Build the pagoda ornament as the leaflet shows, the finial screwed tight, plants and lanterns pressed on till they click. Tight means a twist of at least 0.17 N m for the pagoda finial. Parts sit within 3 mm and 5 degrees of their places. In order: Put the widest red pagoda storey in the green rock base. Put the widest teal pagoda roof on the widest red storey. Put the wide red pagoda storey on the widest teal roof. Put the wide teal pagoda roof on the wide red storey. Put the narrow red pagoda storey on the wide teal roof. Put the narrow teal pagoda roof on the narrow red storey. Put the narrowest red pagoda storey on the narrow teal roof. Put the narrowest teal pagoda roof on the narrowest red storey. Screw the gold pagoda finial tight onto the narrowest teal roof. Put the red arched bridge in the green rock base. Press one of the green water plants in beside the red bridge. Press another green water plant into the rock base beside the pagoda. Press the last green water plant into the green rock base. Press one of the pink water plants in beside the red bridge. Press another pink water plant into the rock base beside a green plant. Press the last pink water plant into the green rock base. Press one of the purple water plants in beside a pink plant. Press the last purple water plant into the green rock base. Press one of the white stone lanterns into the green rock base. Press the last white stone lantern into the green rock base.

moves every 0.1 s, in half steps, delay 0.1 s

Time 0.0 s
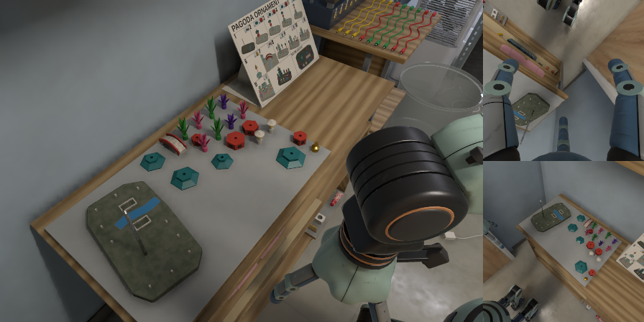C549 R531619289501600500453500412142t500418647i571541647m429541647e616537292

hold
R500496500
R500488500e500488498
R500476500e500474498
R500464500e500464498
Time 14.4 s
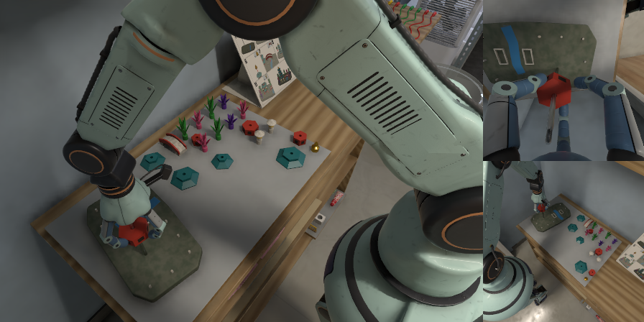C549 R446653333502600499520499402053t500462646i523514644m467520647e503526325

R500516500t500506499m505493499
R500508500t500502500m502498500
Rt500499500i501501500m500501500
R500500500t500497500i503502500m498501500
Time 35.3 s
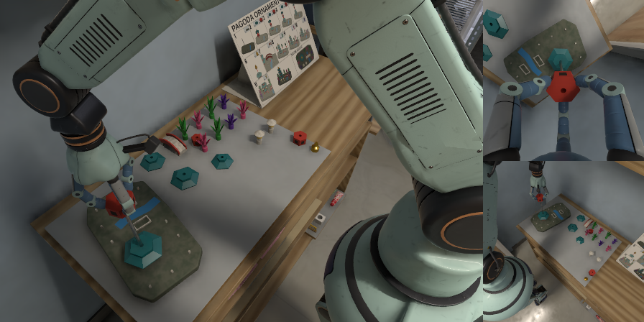C549 R442627335505600496470497405043t500470646i526514646m475514647e511518325

R500512500
R500514500
R500518500
R500522500
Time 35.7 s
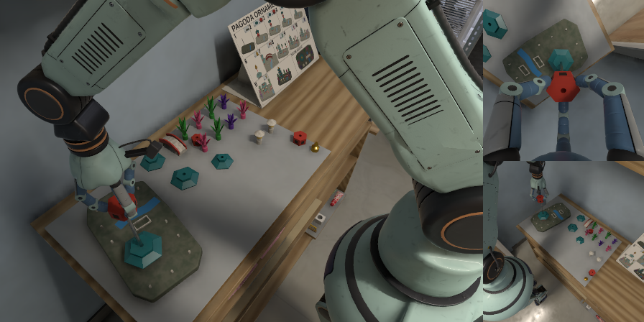C549 R442630335505600496470497405043t500470646i526514646m475514647e510518325

R500532500
R500544500
R500556500i493495498
R500562500
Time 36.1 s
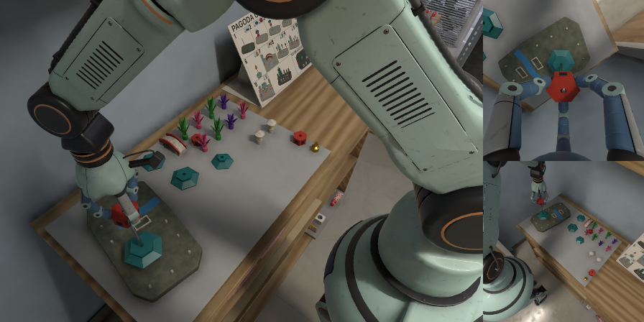C549 R442637335505600496470497405043t500470646i526515646m475515647e507521326

R500560500
R502554500
R502544500
R500536500
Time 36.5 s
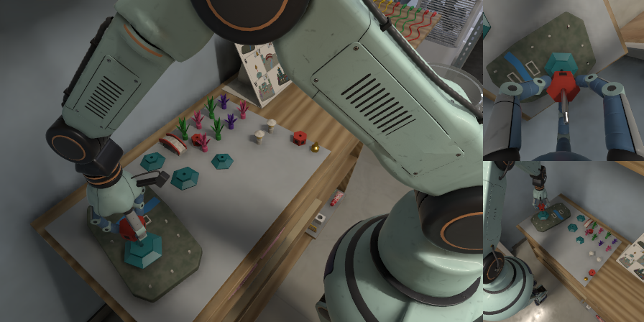C549 R442650335505600496470497404043t500470646i526514646m475515647e501528327

R500526502
R502518502t500505498i494497498m506496498
Rt500502499i498499499m502498499
R500502500t500499500i501500500m499500500
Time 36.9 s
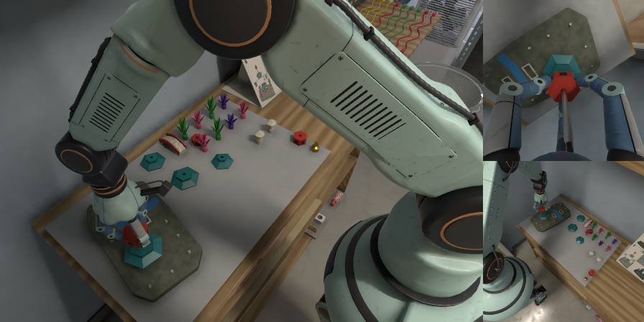C549 R442657335505600496470497404043t500470646i526515647m475515647e498531327

Rt500496500i503501500m498501500
Rt500495500i504502500m496502500
Rt500493500i506503500m493504500
Rt500496500i504503500m495503500
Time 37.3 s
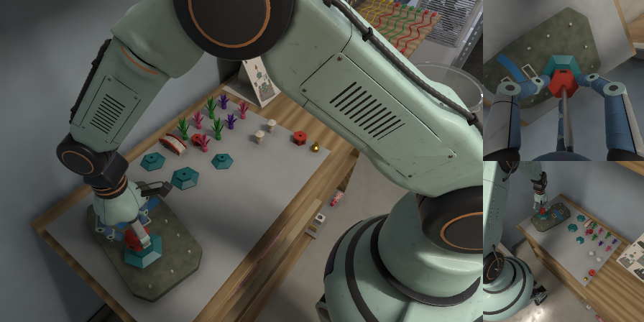C549 R442657335505600496470497405050t500466646i529516647m472516647e498531327

hold
hold
hold
R502486504
R503474510
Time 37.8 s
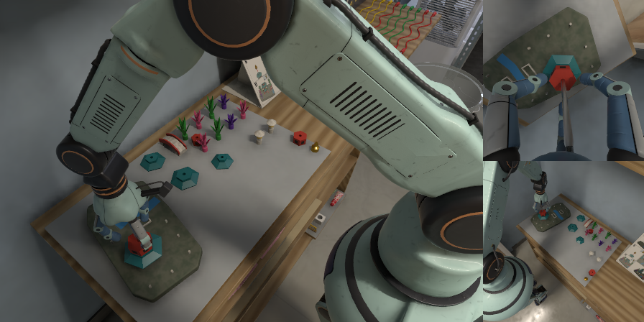C549 R442657335505600496470497405059t500463646i533519647m467519647e498531327

R509480531500502502500
R514494554502506500500t500503500i497498500m503498500
R519504581502510500500i495497499m505497499
R524510597502514502500i497498500m503498500
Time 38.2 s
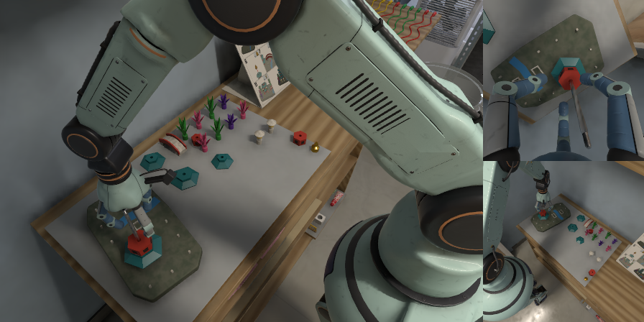C549 R444653342504600496468497405058t500463646i532519647m468519647e501529330

R528518608504518502500t500502500i496498499m504497499
R528524610504520500500t500499500i500500501m500499500
R530528614504520500500t500500501i501500500m499500500
R528530610504518502500
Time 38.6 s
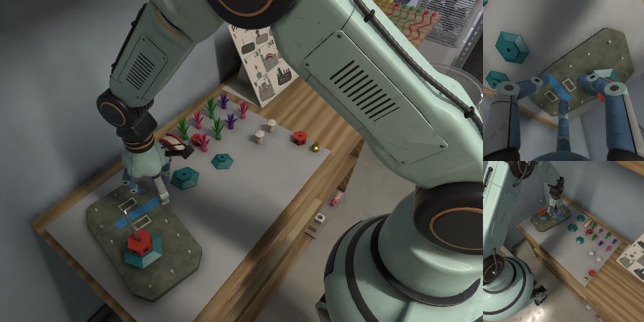C549 R450657365502600497456498410050t500466646i528516646m472516646e503532343

R527534604504518502500t500501500
R526538597504516502500
R520540577504512502500
R514540554502508500500
